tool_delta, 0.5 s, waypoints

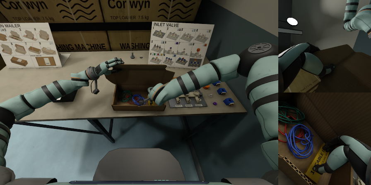R 66 506 335, 0 100 1, -8 -1 100, 51, tips 12 9 104, 17 71 105, 3 73 105. L -90 314 392, 84 25 48, -39 89 21, 28, tips 21 -25 102, 15 -68 105, 3 -64 105. Base. Head 0 49. Camera 1414, 0 80 60, 100 0 0

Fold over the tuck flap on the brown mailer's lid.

R499500507500500500503t501498501i500501501m500500501 L509505504500500544505t491504502i503504501m500501500 B500500500
